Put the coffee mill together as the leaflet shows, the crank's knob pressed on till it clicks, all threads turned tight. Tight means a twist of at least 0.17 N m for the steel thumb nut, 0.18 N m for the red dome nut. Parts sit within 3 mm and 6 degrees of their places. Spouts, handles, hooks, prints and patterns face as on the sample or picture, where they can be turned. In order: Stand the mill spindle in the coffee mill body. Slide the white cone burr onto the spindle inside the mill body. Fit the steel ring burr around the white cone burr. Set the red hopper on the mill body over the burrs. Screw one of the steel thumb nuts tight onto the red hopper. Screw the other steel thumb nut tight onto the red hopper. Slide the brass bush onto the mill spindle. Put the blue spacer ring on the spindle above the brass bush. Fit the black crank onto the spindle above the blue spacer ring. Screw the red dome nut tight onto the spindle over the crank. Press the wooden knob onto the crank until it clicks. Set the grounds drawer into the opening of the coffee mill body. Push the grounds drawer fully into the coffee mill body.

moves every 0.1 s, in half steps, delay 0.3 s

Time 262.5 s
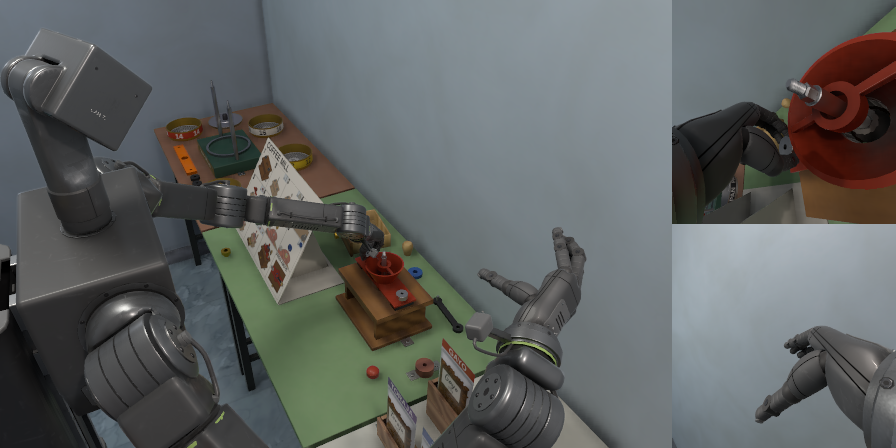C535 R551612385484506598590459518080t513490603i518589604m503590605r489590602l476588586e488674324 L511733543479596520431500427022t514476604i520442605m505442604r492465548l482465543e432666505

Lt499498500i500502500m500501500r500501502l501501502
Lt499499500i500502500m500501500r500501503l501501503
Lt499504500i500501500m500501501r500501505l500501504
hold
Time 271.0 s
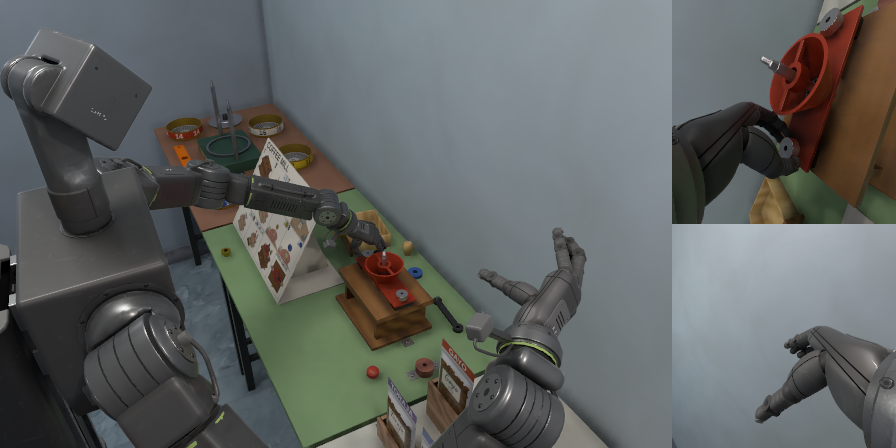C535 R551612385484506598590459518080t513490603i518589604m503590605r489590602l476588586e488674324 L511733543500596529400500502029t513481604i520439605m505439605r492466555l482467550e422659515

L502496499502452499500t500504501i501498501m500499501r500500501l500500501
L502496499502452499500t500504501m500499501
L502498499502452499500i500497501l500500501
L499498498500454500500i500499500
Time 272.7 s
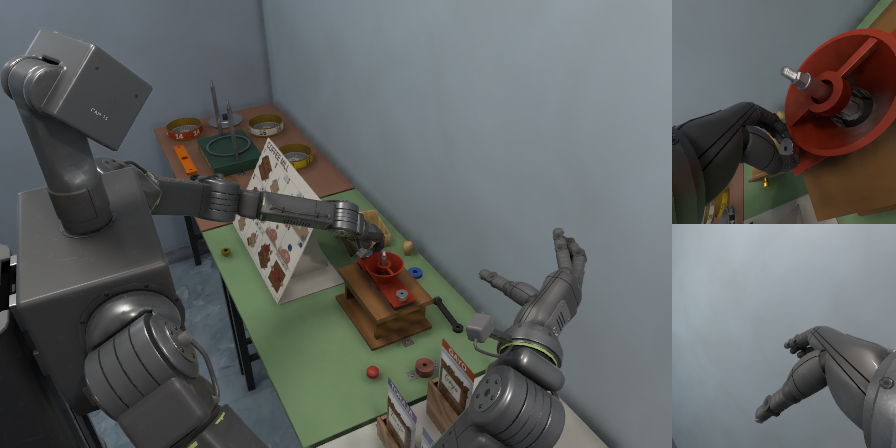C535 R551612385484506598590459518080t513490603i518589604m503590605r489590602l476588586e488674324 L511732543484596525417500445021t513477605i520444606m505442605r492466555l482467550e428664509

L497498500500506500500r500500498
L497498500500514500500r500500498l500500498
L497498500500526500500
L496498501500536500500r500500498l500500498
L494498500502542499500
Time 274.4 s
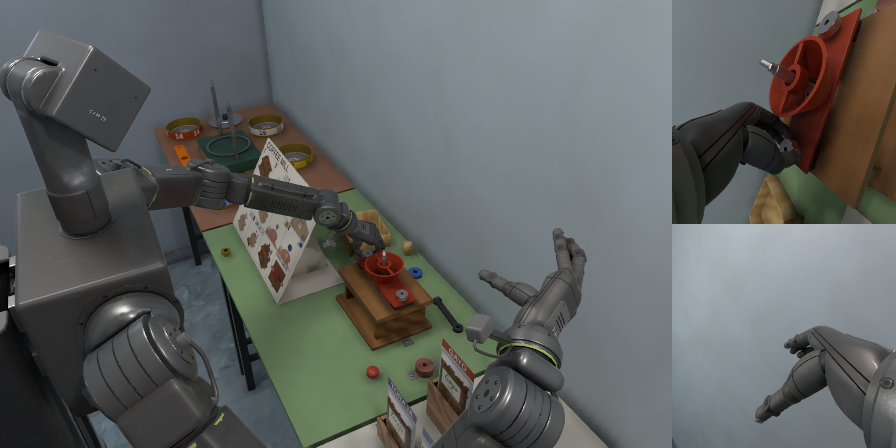C535 R551612384484506598590459518080t513490603i518589604m503590605r489590602l476588586e488674324 L511732543502596529400499507016t519474604i520447605m505444605r491465547l482465543e422659515

L498500504500502500500
hold
Lt486477489
Lt491481493i499508497m500510496
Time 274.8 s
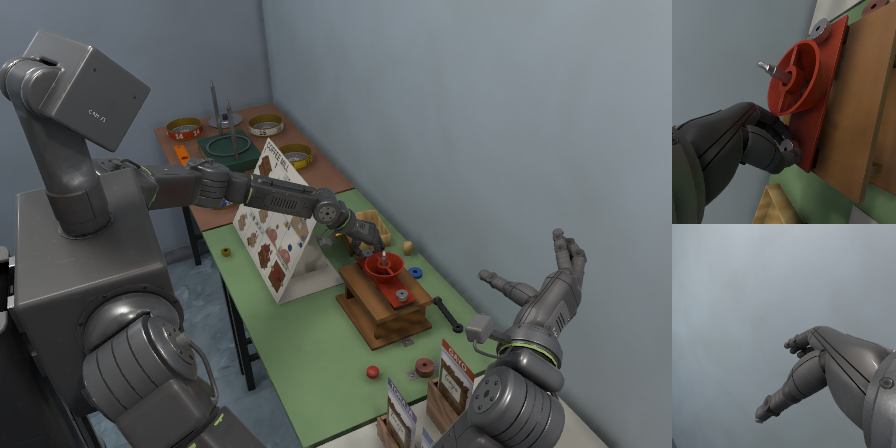C535 R551612384484506598590459518080t513490603i518589604m503590605r489590602l476588586e489674324 L511732543505596529401500514015t520474603i520447605m505444605r491464547l482465543e422658516

Lt496494499i500503500m500503499
Lt500501500i500499500m500499500
Lt499501500
Lt499501500i499499500m500498500
Lt498502500i500498500m500497500
Lt496506500i500494500m500494500r500501501l500500501
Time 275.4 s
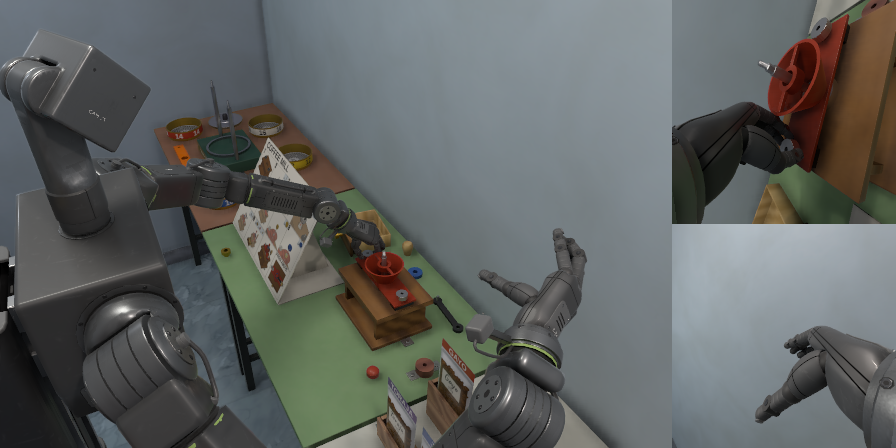C535 R551612384484506598590459518080t513490603i518589604m503590605r489590602l476588586e489674324 L511732543504596529401500514018t521475604i521446605m505444605r491464547l482465543e422658516

Lt493508501i500491500l501502502
Lt491508501r500502505l500502504
Lt494504501i499496500r500501504l500501503
Lt497501500l500500502
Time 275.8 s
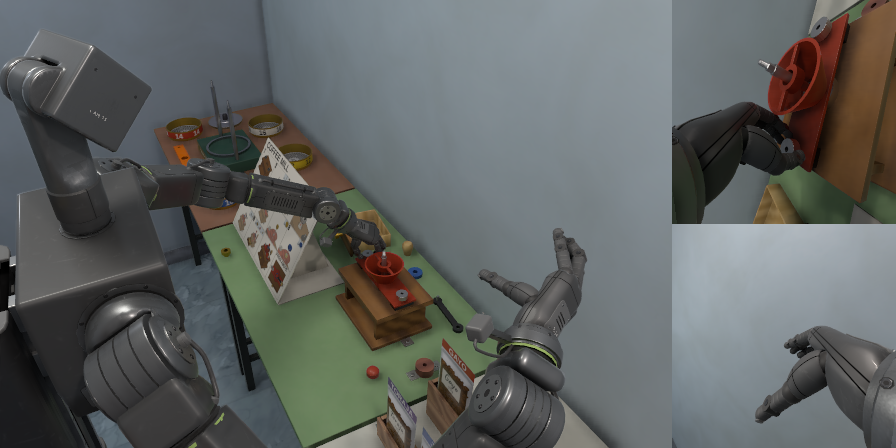C535 R551612384484506598590459518080t513490603i518589604m503590605r489590602l476588586e489674324 L511732543504596529401500515024t521478604i520443605m505440605r491464547l482465543e422658516

Li500501500m501500500r500500502l501500501
Ll501500501
Lr500500502l500500501
Ll500500501
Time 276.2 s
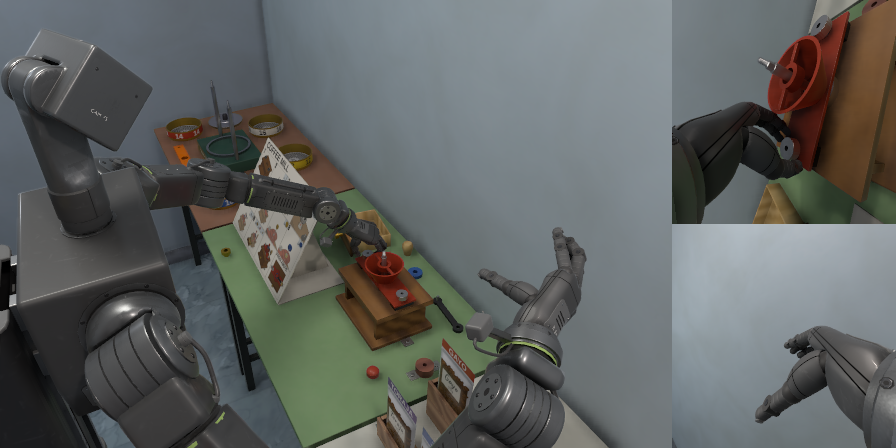C535 R551612385484506598590459518080t513490603i518589604m503590605r489590602l476588586e488674324 L511733544504596529401500514036t513485605i520436605m505437605r492466551l482467547e422658516

Lr500500502l500500501
Ll500500501
L497494497r500500502l500500501
L495478494l500500501
L489458491l501500501
L471430491
L448408489
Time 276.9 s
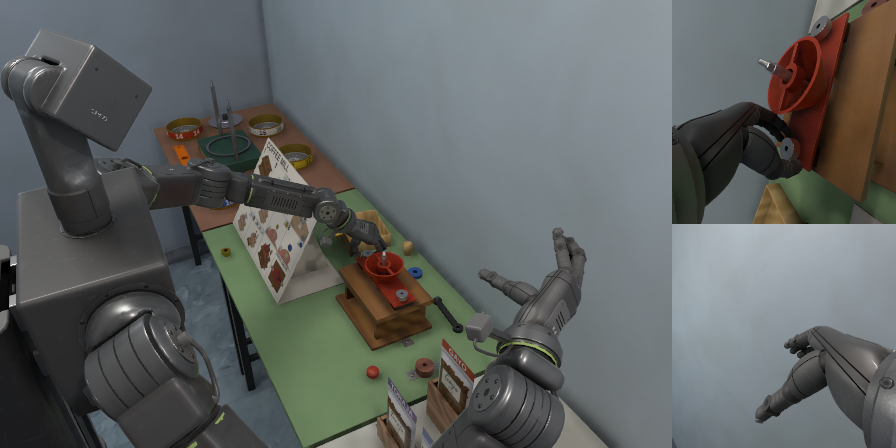C535 R551612385484506598590459518080t513490603i518589604m503590605r489590602l476588586e488674324 L511732543504596529401500514035t513485604i520437605m506437605r492466555l482467549e422658516

L428392490
L413386490
L403386491
L396388492
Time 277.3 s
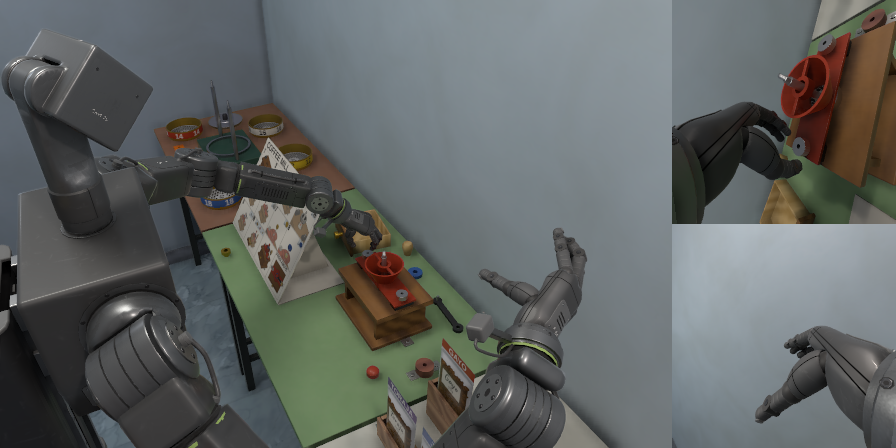C535 R551612385483506598590459518080t513490603i518589604m503590605r489590602l476588586e488675324 L505720542504595529401500514035t513485604i520437605m506437605r492466556l482467550e411652522

L390392494
L387396494
L385400495
L389406493
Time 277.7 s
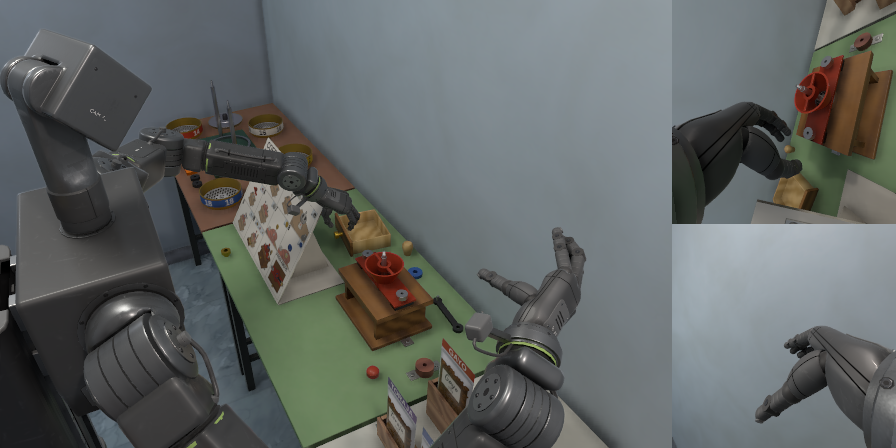C535 R551612385483506598590459518080t513490603i518589604m503590605r489590602l476588586e488675324 L492705541505595530401500514035t513485604i520437605m506437605r492466556l482467550e398644526

L405422494
L427440494
L454462495
L475480498
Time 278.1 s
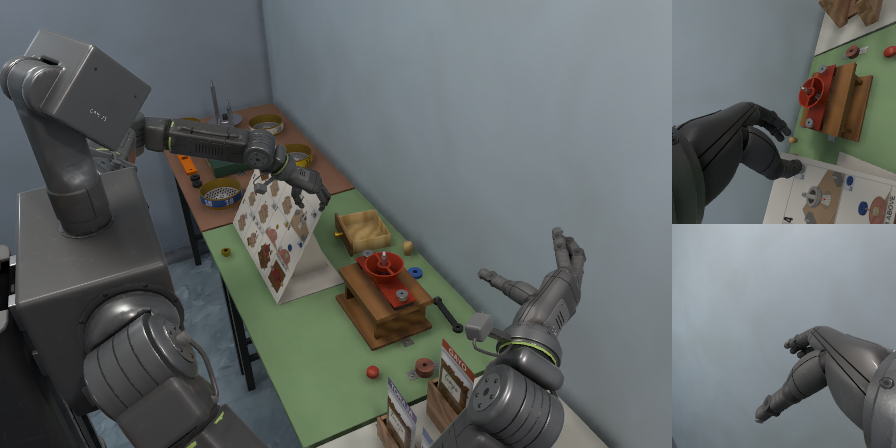C535 R551612385483506598590459518080t513490603i518589604m503590605r489590602l476588586e489674324 L475690541505595530401501514035t513485604i520437605m506437605r492466556l482467550e380631526

hold
hold
hold
hold
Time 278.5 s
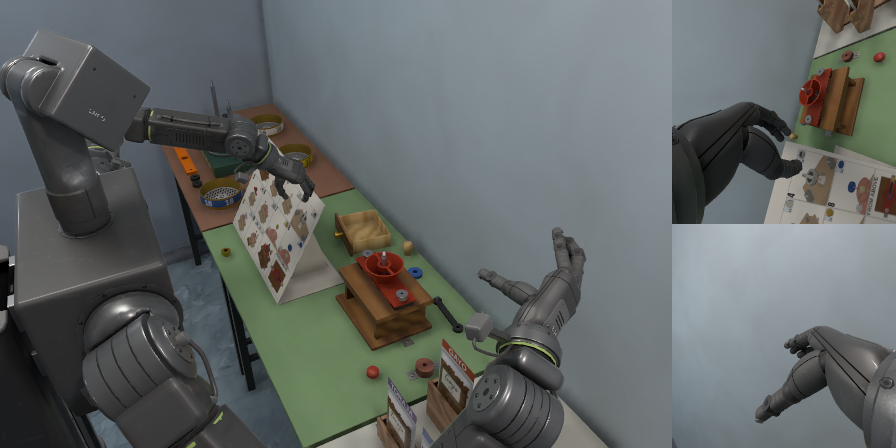C535 R551612385484506598590459518080t513490603i518589604m503590605r489590602l476588586e489674324 L468684540505595529401500514035t513485604i520437605m506437605r492466556l482467550e371625524

hold
B500505500
B501515500
B502527500
L495502510500500500500 B502537500
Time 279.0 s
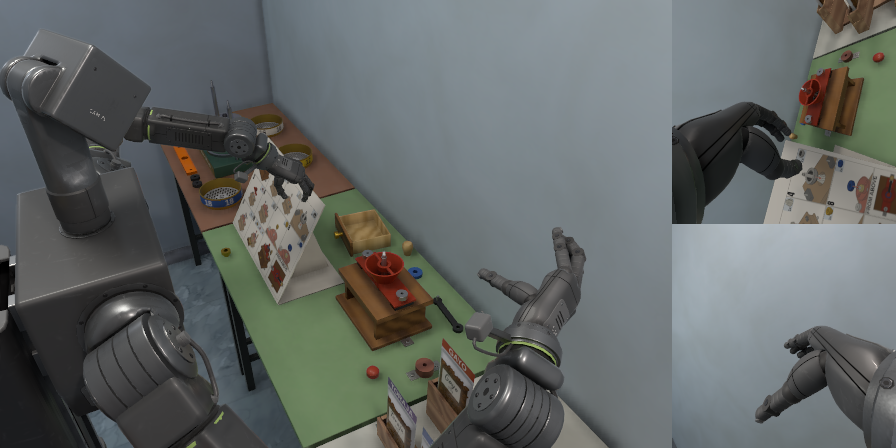C535 R551612385484506598590459518080t513490603i518589604m503590605r489590602l476588586e489674324 L467684541504596529401500514035t513485604i520437605m506437605r492466556l482467550e371624524

L493504511 B503545500
B503552500
B504558500
B504561499
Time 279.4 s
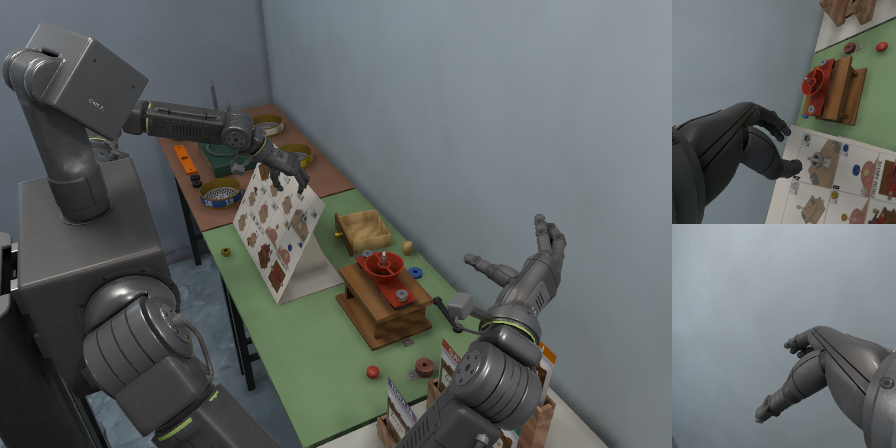C535 R547612396484506598590459518080t513490603i518589604m503590605r489590602l476588586e485674333 L463684551504595530401500514035t513485604i520437605m506437605r492466556l482467550e367624533

B504563499
B504562500
B504560500
B503556500
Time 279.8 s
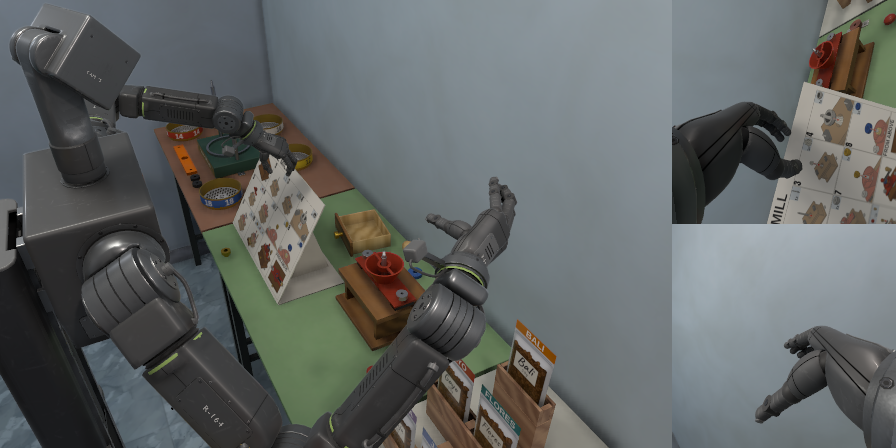C535 R538612419484506598590459517080t513490603i518589604m503590605r489590602l476588586e477674355 L455684575504595530401500515035t513485604i520437605m506437605r492466556l482467550e359624555

B503550500
B503542500
B502533500
B501523500
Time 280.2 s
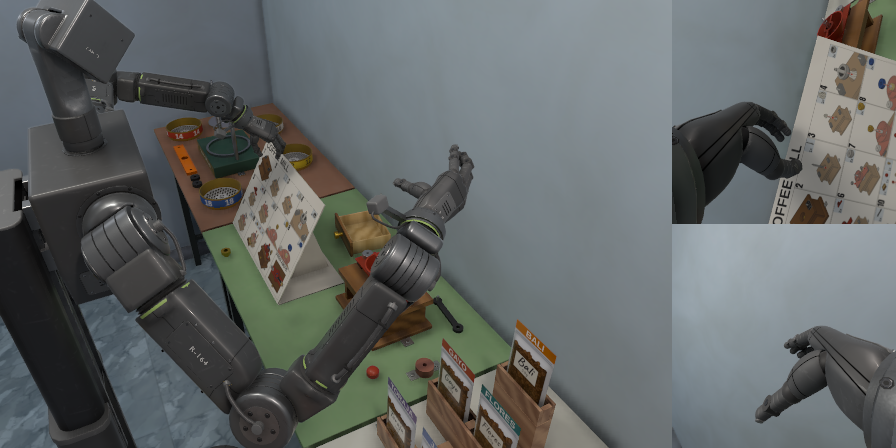C535 R529612443484507598590459518080t513490603i518589604m503590605r489590602l476588586e468674379 L446684599504596529401500515035t513485604i520437605m506437605r492466556l482467550e350624579

B501511500
B502506500
B506510500
B511520500
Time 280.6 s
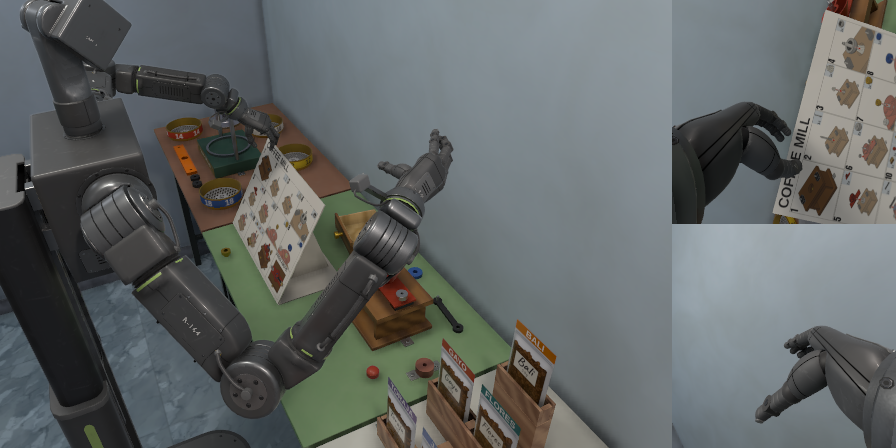C535 R525612455484507598590459518080t513490603i518589604m503590605r489590602l476588586e462674393 L441684611504596529401500515035t513485604i520437605m506437605r492466556l482467550e345624593

B517530500
B523540500
B527548500
B530553500
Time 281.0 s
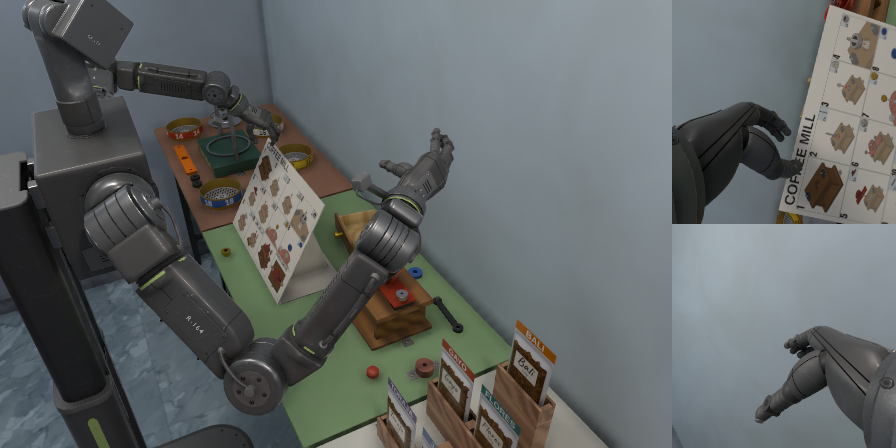C535 R526612458484506599590459517080t513490603i518589604m503590605r489590602l476588586e463674398 L442683615504595530401500515035t513485604i520437605m506437605r492466556l482467550e345624599

B532556500
B533558499
B533558499
B532556500
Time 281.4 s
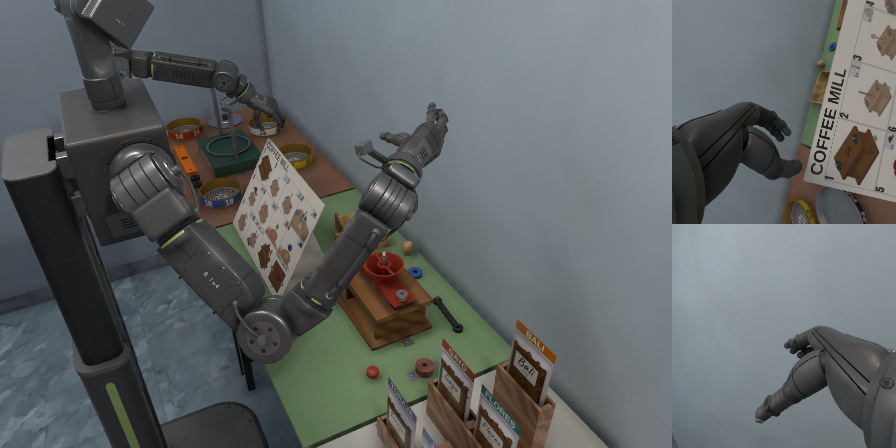C535 R528612485484507598590459518080t513490603i518589604m503590605r489590602l476588586e465674420 L444684640504595529401500515035t513485604i520437605m506437605r492466556l482467550e347624620

B529553500
B526547500
L498496494 B522539500
B517530500
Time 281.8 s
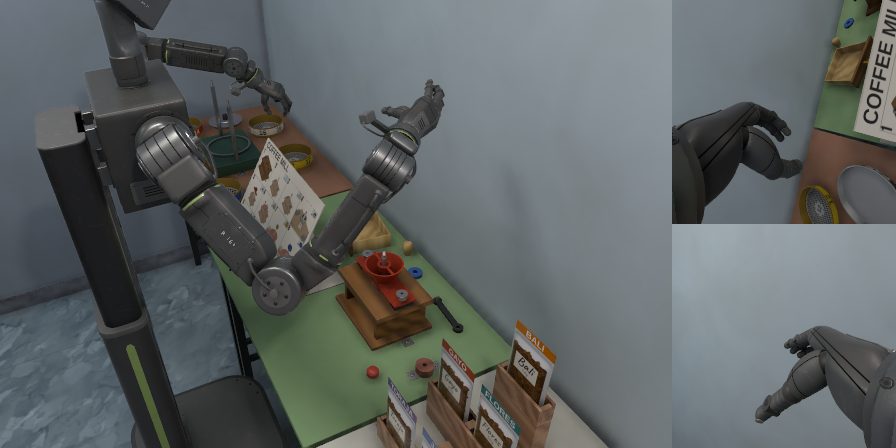C535 R530612512484507598590459517080t513490603i518589604m503590605r489590602l476588586e467674448 L447684668504595529401500515035t513485604i520437605m506437605r492466556l482467550e350624648

B511521500
B506510500
hold
hold
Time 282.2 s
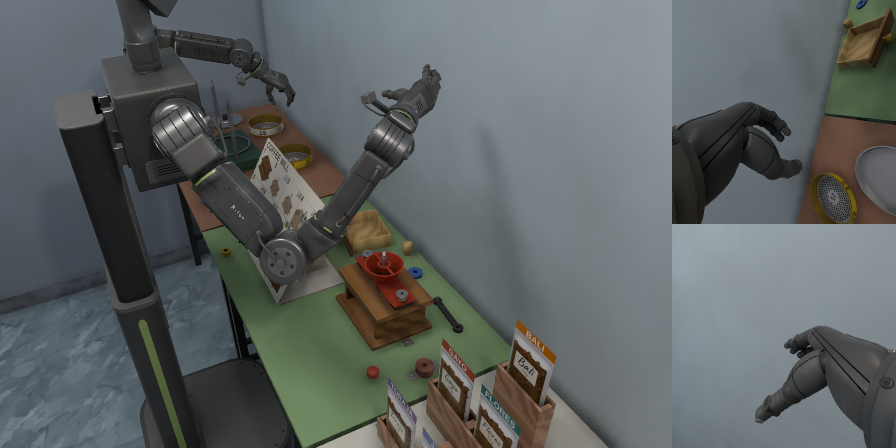C535 R532612531484507598590459517080t513490603i518589604m503590605r489590602l476588586e469675470 L449684687504596529401500515035t513485604i520437605m506437605r492466556l482467550e352624670

hold
hold
hold
E496501
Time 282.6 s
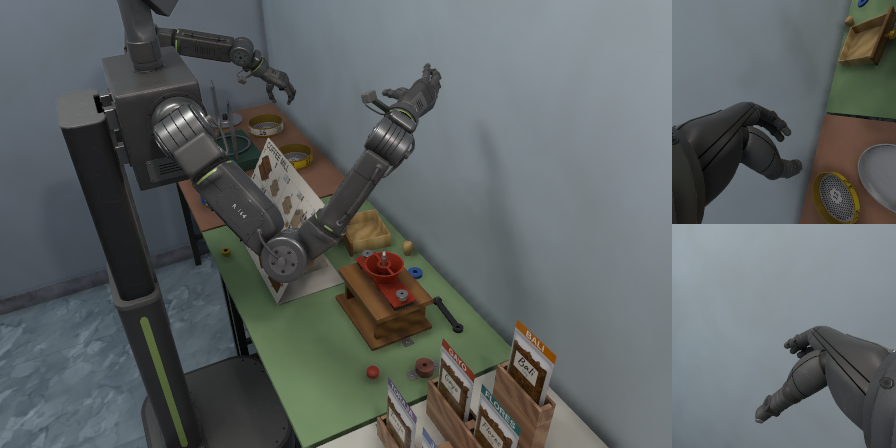C535 R532612530484506598590459517080t513490603i518589604m503590605r489590602l476588586e469675470 L449683686504595530401500515035t513485604i520437605m506437605r492466556l482467550e352624671

E476507
E444517
E412527
E393533
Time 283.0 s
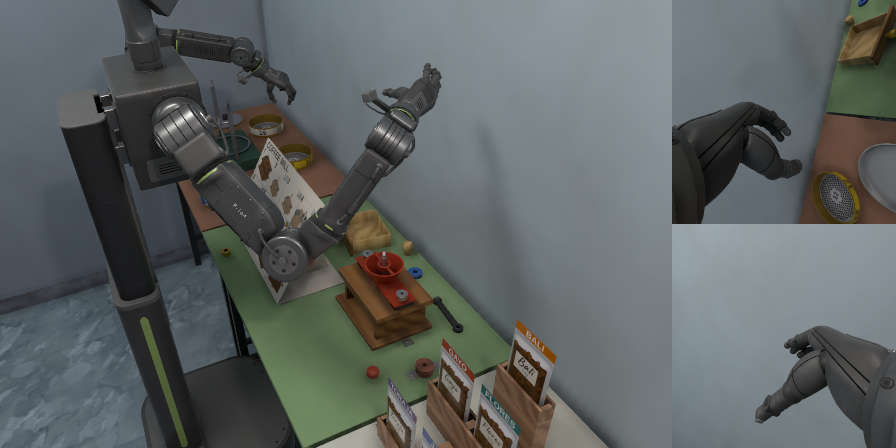C535 R532612532484507598590459517080t513490603i518589604m503590605r489590602l476588586e469674471 L449684687504595529401500515035t513485604i520437605m506437605r492466556l482467550e352624671

E395533
E417526
hold
hold
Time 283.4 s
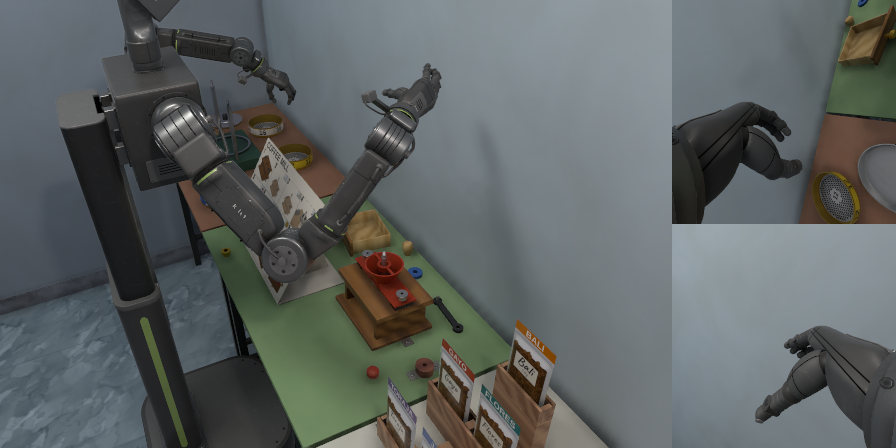C535 R532612531484506598590459517080t513490603i518589604m503590605r489590602l476588586e469674471 L449684687504595530401500515035t513485604i520437605m506437605r492466556l482467550e352624671

hold
hold
hold
hold
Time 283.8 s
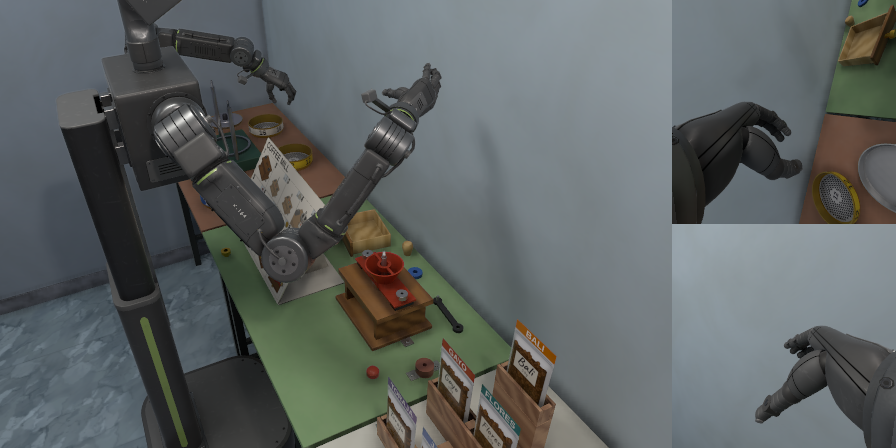C535 R532612531484506598590459517080t513490603i518589604m503590605r489590602l476588586e469674471 L449684687504595530401500515035t513485604i520437605m506437605r492466556l482467550e352624671

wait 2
Ri499500500m500489500r500496501
Ri497500500m500467492r500476499l501487505
Ri496500500m501452473r501449481l504461502
Ri496500500m502460461r502450459l506447481
Rm502479466r503470456l504459462
Rl503483464
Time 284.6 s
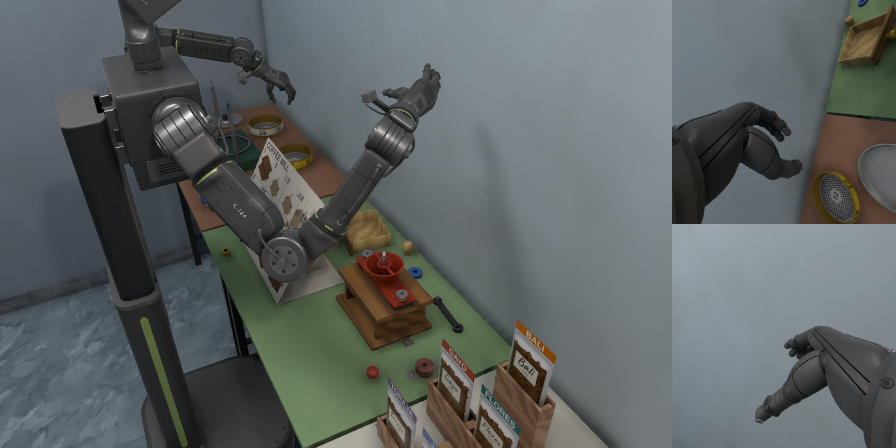C535 R532612531484506598590459517080t513490603i517589604m503577605r489583603l477585587e469674471 L449684687504595530401500515035t513485604i520437605m506437605r492466556l482467550e352624671

Rm500499493r500500489l501498482
hold
R492504500t500504501i500495501l501500497
R481518503497496497500t500510501i500490501r500500499
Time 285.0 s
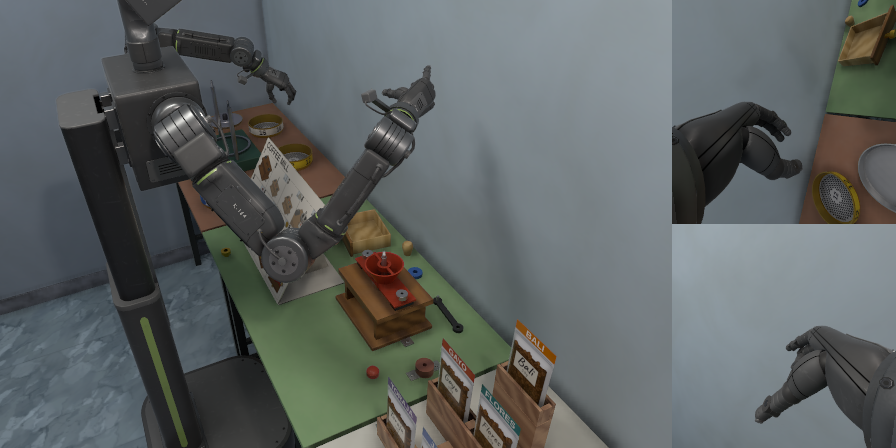C535 R532612531484506598590459517060t513489603i513588604m505537565r492534559l482532557e469674471 L449684687504595530401500515035t513485604i520437605m506437605r492466556l482467550e352624671

R462538510493492496500t500511501i500488501
R439564516490488493500t500513500i500491499
R420584525486484490500t500512500i500492499
R408596532483480487500t500503500i500499500
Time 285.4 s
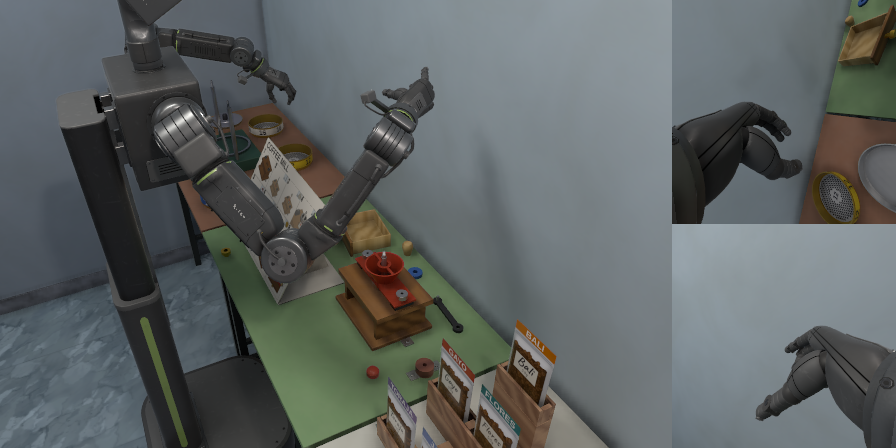C535 R531613531484507598589459518053t513493604i513582606m505537562r492534556l482532551e469675470 L449684687504595530401500515035t513485604i520437605m506437605r492466556l482467550e352624671

R402600539481476486500t501518499i501483499m500500498r500500499l500500499
R398598546479472486500t500503500i500496500m501500500r500500501
R398594553476470483500t500503500r500500501
R397588563474468482500m500500501r500500501
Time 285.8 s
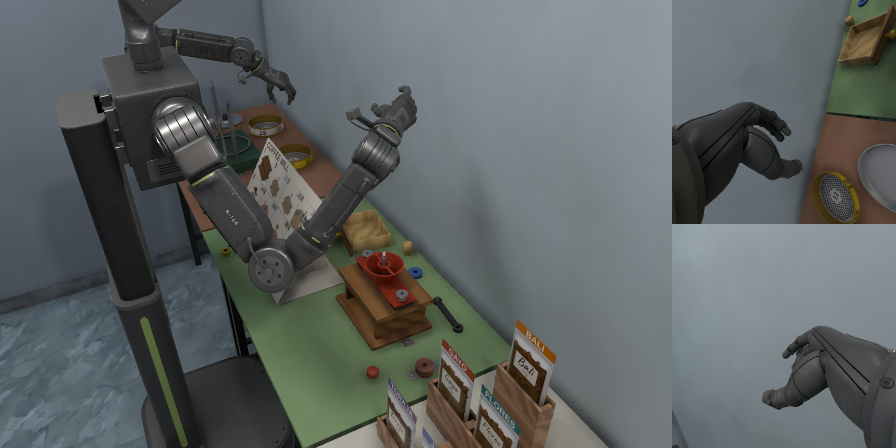C535 R521624535477514596586457527034t513507605i513571605m505537562r492534555l482532550e460682470 L449684687504595530401500515035t513485604i520437605m506437605r492466556l482467550e352624671

R399582571472466480500
R401574580470462479500
R405566586469462479500l500500501
R409560589467462478500
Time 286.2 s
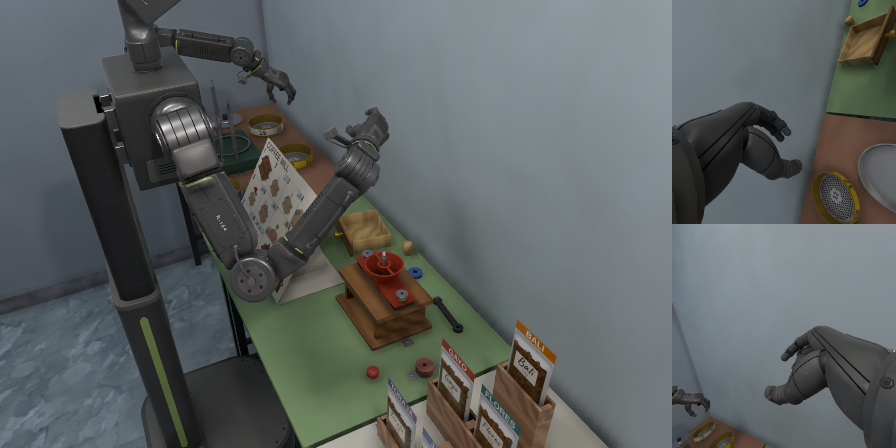C535 R505639543466527590577454543027t513512605i513567605m506537562r492534556l482532550e451687471 L449684687504595530401500515035t513485604i520437605m506437605r492466556l482467550e352624671

R413556590467462476500
R415556590469462477500 L499498498
R413560590469462477500e552482521
R411568589469462479500e550486529
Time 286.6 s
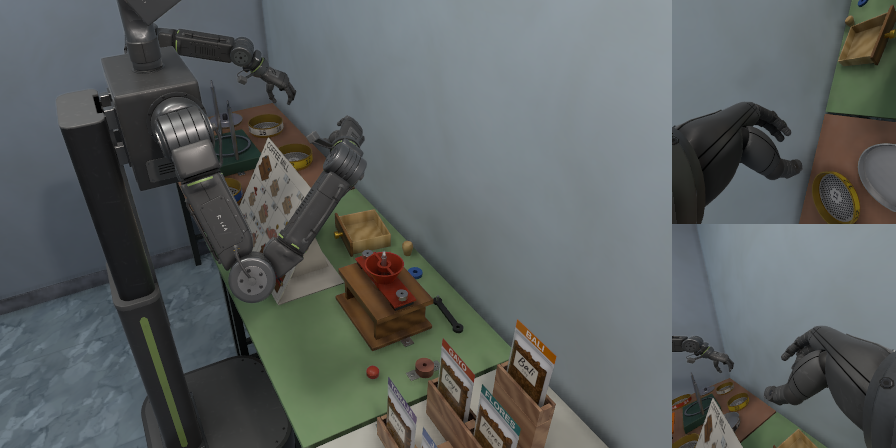C535 R490651555454545576562455564028t513512605i513567605m505537562r492534556l482532550e450688471 L449684687504595530401500515035t513485604i520437605m506437605r492466556l482467550e352624671

R408580584469464479500e542492537
R406588576470466479500e536492533
R406598567472468480500e526496532
R407604559476472481500
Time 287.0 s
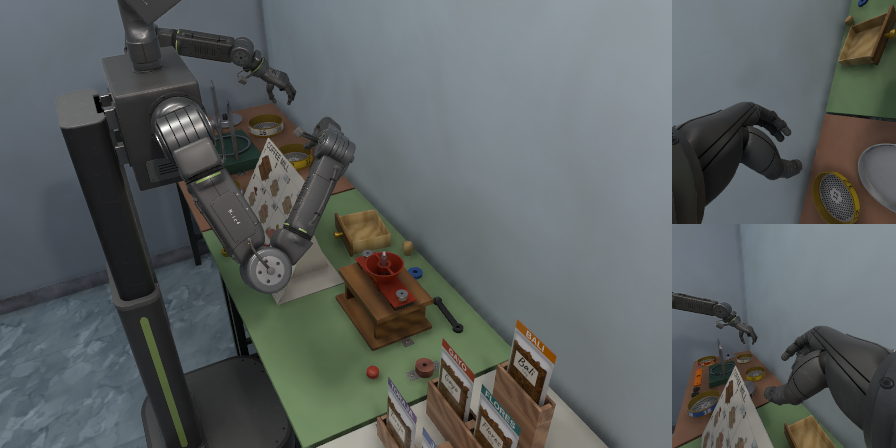C535 R477661569446562557542461582028t513511605i513567605m505537562r492534556l482532550e456686475 L449684687504595530401500515035t513485604i520437605m506437605r492466556l482467550e352624671

R407610551478474483500
R407614543480476484500
R409618537481476486500
R408620531483478487500
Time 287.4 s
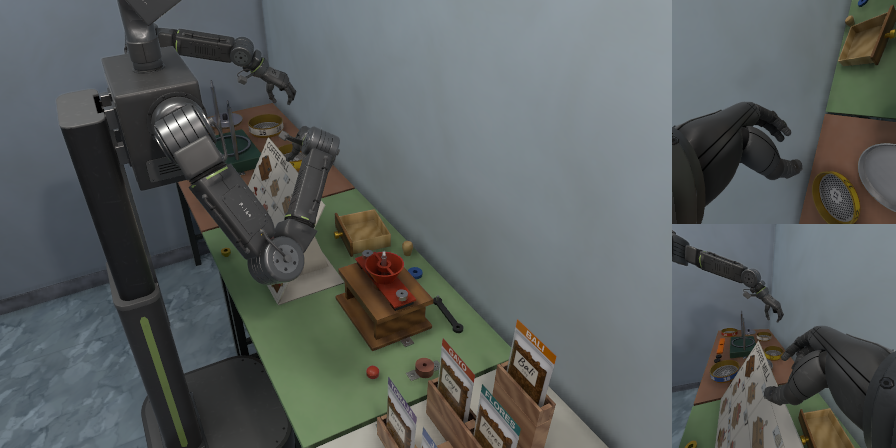C535 R463676580445575538523470593028t513511605i513567605m505537562r492534556l482532550e461686480 L449684687504595530401500515035t513485604i520437605m506437605r492466556l482467550e352624671

R410620527483480487500
R411620523485482487500
R411622521487484488500
R414624518486484490500
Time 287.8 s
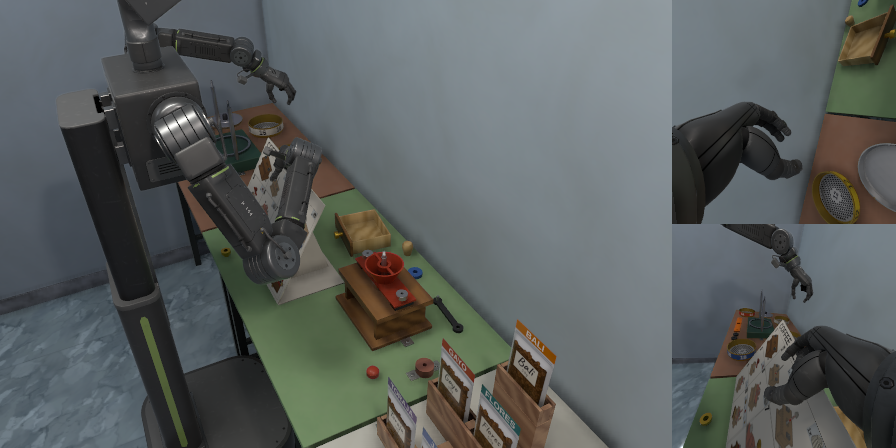C535 R449694587447582522509479597028t513511605i513567605m505537562r492534556l482532550e457690486 L449684687504595530401500515035t513485604i520437605m506437605r492466556l482467550e352624671

R413626515488486490500
R414626511488486490500
R415626507490486491500
R415626505490488491500
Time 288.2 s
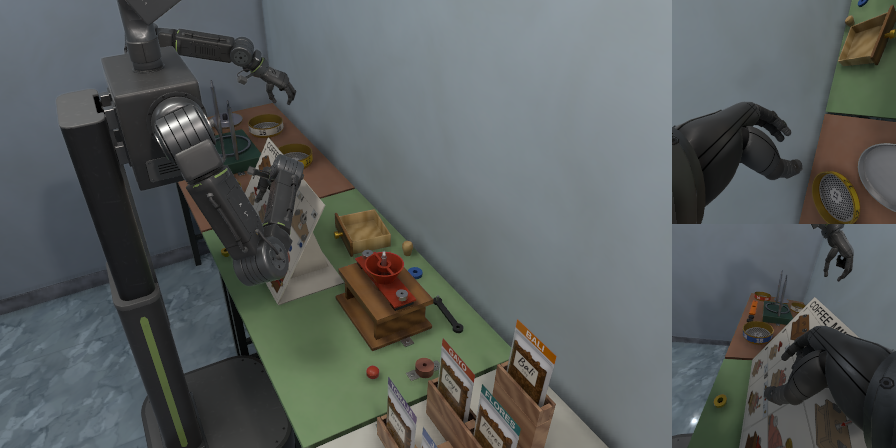C535 R435713590450586511499487599028t513511605i513567605m505537562r492534556l482532550e450694490 L449684687504595530401500515035t513485604i520437605m506437605r492466556l482467550e352624671

R415626505490488491500
R417624506490488491500
R422614505491488493500
R437594503493490494500
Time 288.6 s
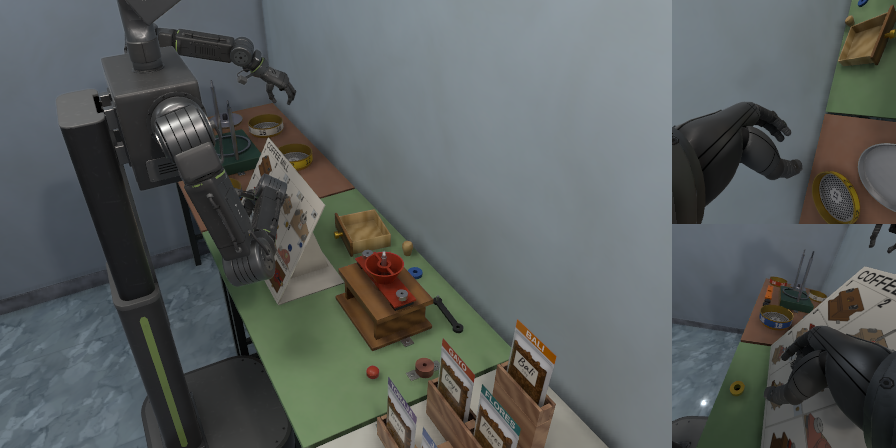C535 R422733592454589502491493599028t513511605i513567605m505537562r492534556l482532550e443697494 L449684687504595530401500515035t513485604i520437605m506437605r492466556l482467550e352624671

R454568500495494495500
R473540499
hold
hold
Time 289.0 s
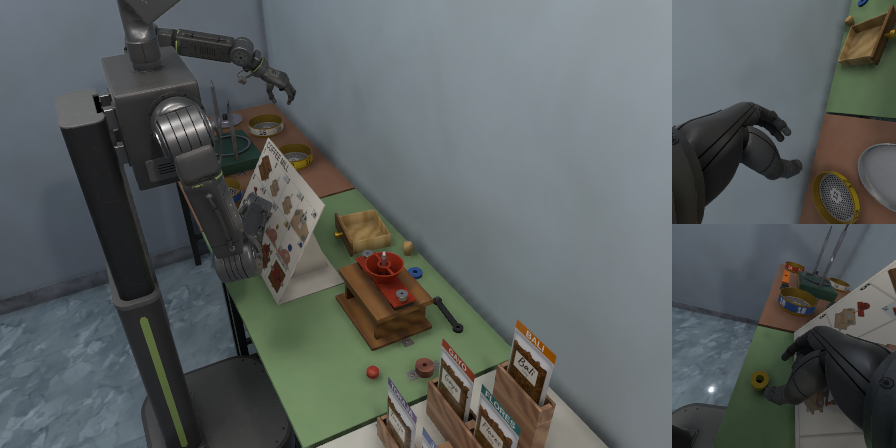C535 R411751593457590495485499599028t513511605i513567605m505537562r492534556l482532550e436699500 L449684687504595530401500515035t513485604i520437605m506437605r492466556l482467550e352624671

hold
R501498498500500500500
hold
hold
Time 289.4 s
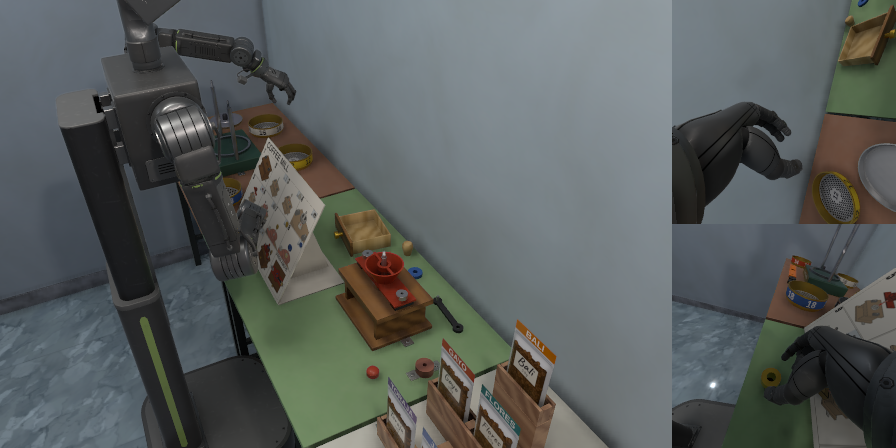C535 R407757593458591493483500599028t513511605i513567605m505537562r492534556l482532550e434699501 L449684687504595530401500515035t513485604i520437605m506437605r492466556l482467550e353624671

hold
R499500498
hold
R497504497
R495512495
R491520493
R491526493
R491526493
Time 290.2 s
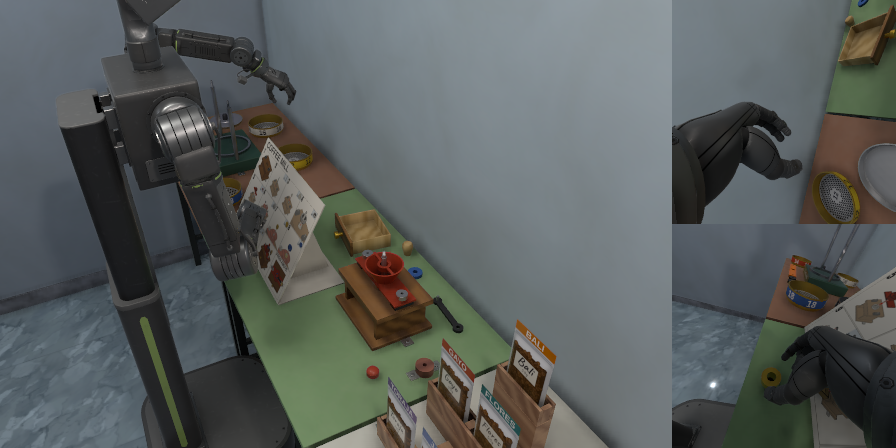C535 R407757593458591493483500599028t513511605i513567605m505537562r492534556l482532550e434699502 L449684687504595530401500515035t513485604i520437605m506437605r492466556l482467550e352624671

hold
hold
hold
Rt500505500i500496500
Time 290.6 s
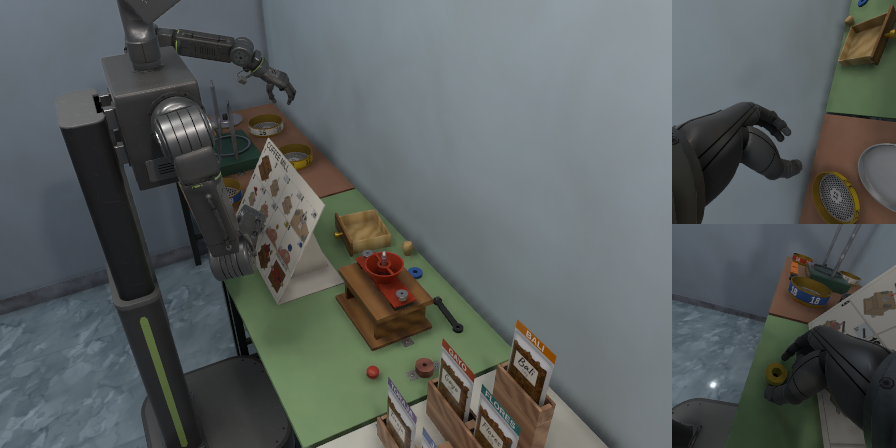C535 R406761592458591493483500599028t513511605i513567605m505537562r492534556l482532550e433700502 L449684687504595530401500515035t513485604i520437605m506437605r492466556l482467550e352624671

Ri500495500
Rt500505500
Rt500505500i500495500
Rt500505500i500495500
Ri500495500
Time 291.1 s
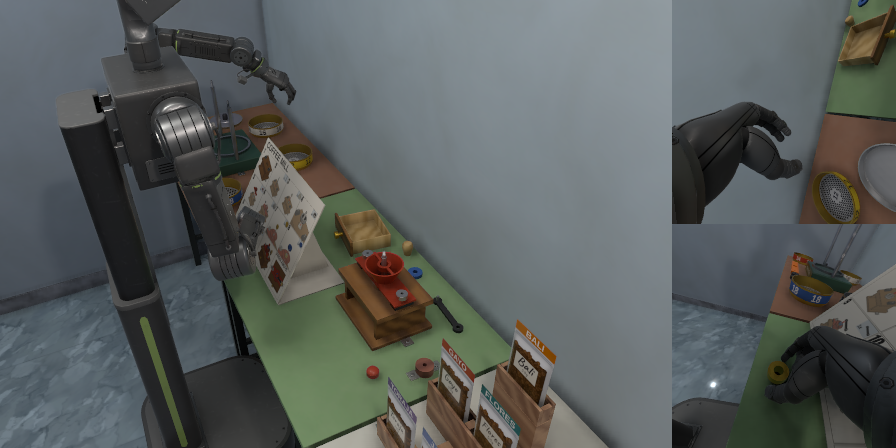C535 R406761592458591493483500599023t513514605i513564605m505537562r492534556l482532550e433700502 L449684687504595530401500515035t513485604i520437605m506437605r492466556l482467550e352624671

Rt500505500i500495500
Rt500501500i500498500
Rt500506499i500494499m500500499r500500499l500500499
Rt500510497i501490497m500500497r500500497l501500498
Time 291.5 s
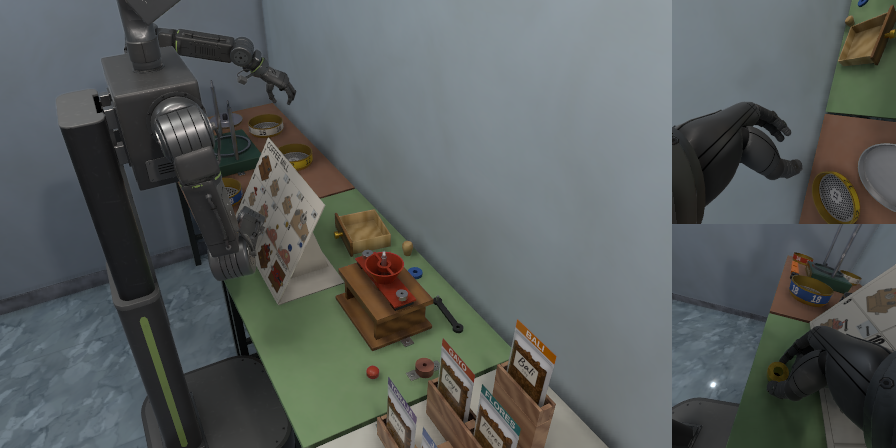C535 R406761592458591493483500599016t513519605i513559606m505537562r492534556l482532550e433700502 L449684687504595530401500515035t513485604i520437605m506437605r492466556l482467550e352624671

Rt500513497i501488497
Rt501512497m500500497l501500498
Rt501509498i501491498m500500497r500500498l501500498
Rt501506499i501494499r500500498
Rm500500497r500500498l500500498
Rt500506499r500500498
Rr500501498l500501499
hold
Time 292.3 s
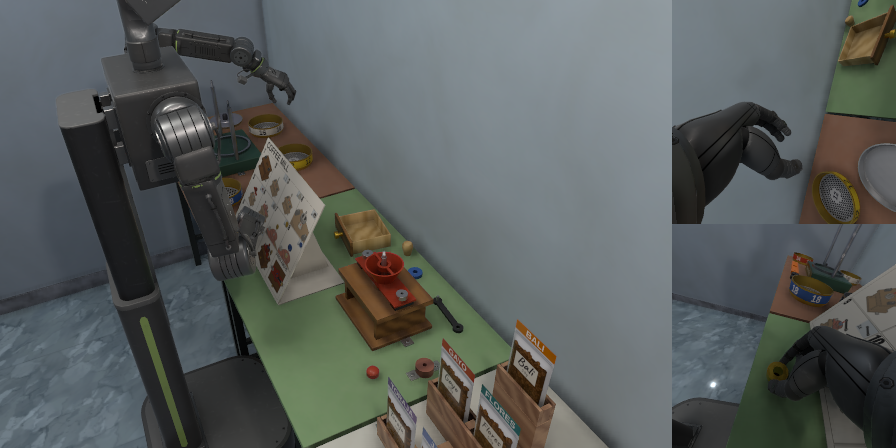C535 R406761592458591493483500599014t513521605i513558605m505537557r492534552l483533547e433700502 L449684687504595530401500515035t513485604i520437605m506437605r492466556l482467550e352624671

hold
hold
R499498498
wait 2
R499482496
R504464493
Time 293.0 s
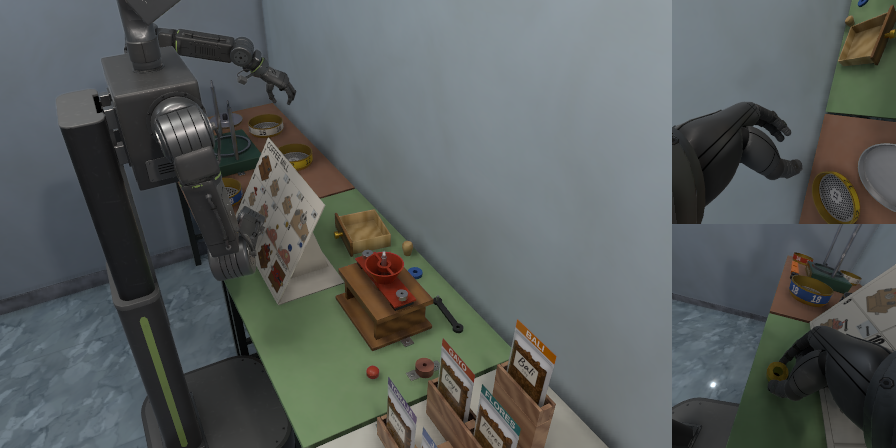C535 R406761592458591493483500599014t513520605i513558605m505537555r492534550l483533546e433700502 L449684687504595530401500515035t513485604i520437605m506437605r492466556l482467550e352624671

R524446482500506500500
R547436467500512500500
R574428450500518500500t501507499m500500501l500501500
R590422438500522500500t501509498i501492498r500501499l500501499
